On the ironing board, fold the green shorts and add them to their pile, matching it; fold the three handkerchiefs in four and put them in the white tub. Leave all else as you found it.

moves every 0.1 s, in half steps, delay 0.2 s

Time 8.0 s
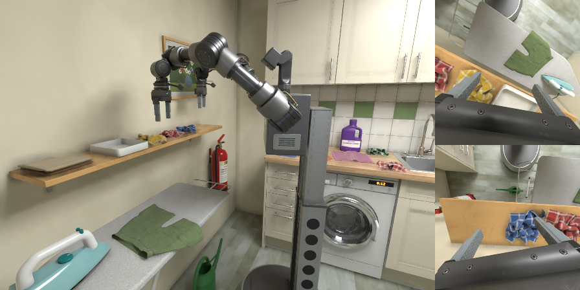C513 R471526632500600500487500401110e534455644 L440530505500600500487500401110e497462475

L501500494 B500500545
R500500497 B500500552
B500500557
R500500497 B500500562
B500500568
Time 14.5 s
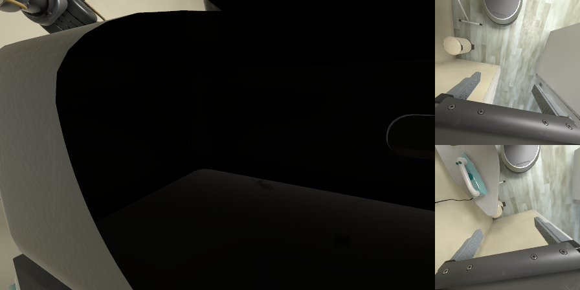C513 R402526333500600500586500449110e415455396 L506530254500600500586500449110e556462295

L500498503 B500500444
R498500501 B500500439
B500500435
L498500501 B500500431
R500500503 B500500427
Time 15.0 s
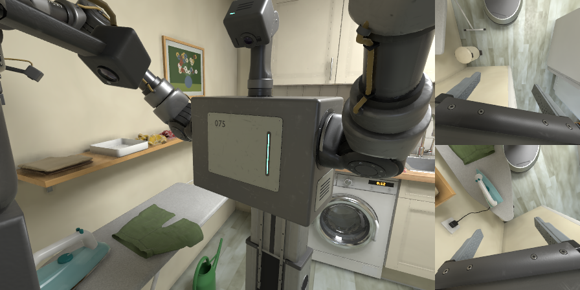C513 R389526365500600500573500431110e415455423 L473530265500600500573500431110e530462294

B500500424
L500498503 B500500422
B500500420
B500500418
B500500417
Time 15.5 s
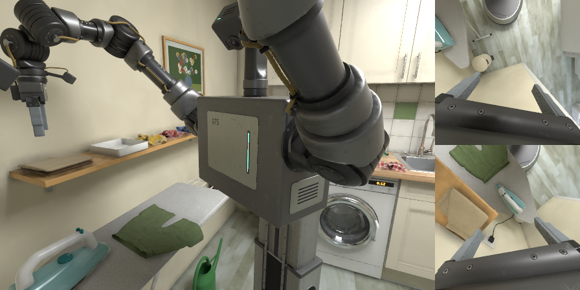C513 R382526410500600500549500413110e424455458 L433530290500600500550500413110e496462302

R503498500 B500500416
B500500417
B500500417
B500500418
B500500420
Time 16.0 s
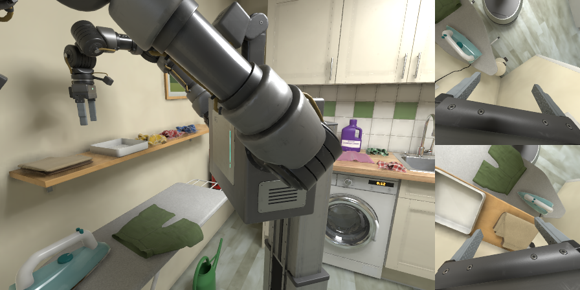C513 R390526459500600500519500402110e445455491 L401530329500600500520500402110e465462320

B500500423
B500500425
B500500429
B500500433
B500500437
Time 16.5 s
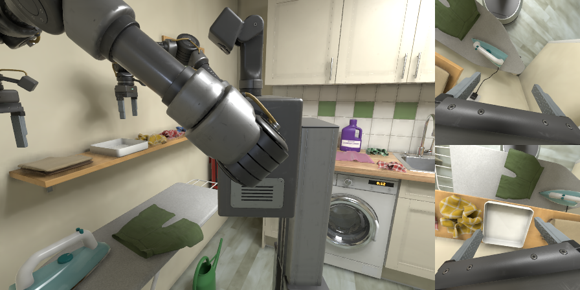C513 R411526500500600500490500400110e473455515 L383530372500600500491500400110e442462345

L500500497 B500500440
L500500497 B500500446
B500500452
B500500457
L500500497 B500500463
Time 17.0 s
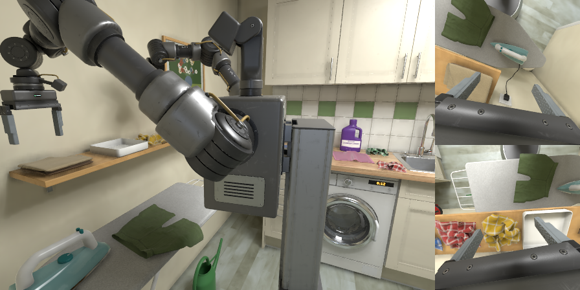C513 R434526525500600500469500405110e498455526 L379530406500600500469500405110e430462367

R498500497 B500500469
L499500496 B500500476
B500500482
R498498497 L499500496 B500500489
hold
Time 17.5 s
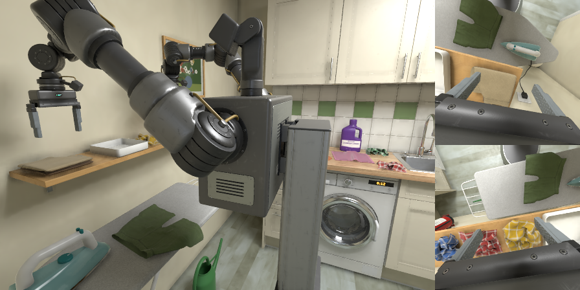C513 R447526536500600500458500409110e510455530 L380530423500600500459500409110e426462379

hold
hold
B495500500
B483500500
B468500500
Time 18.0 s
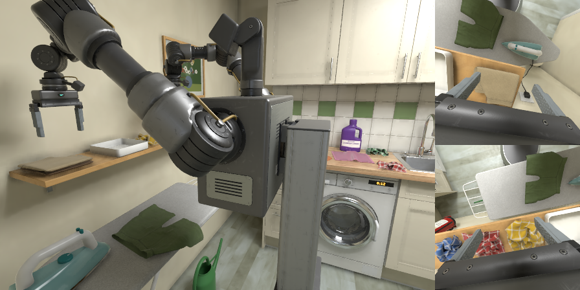C513 R448526536500600500458500409110e512455529 L380530424500600500458500409110e426462379

B460500500
B461500500
B471500500
hold
hold
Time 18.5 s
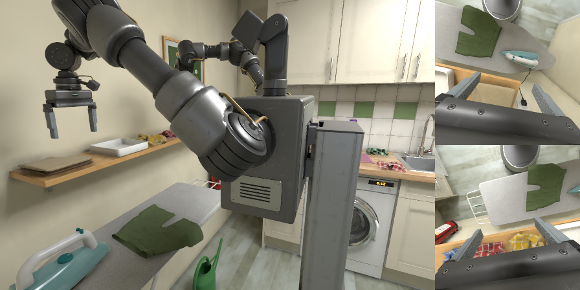C513 R467524527499600500458500409110e528455522 L399529415499600501458500409110e442462371

hold
hold
hold
hold
hold
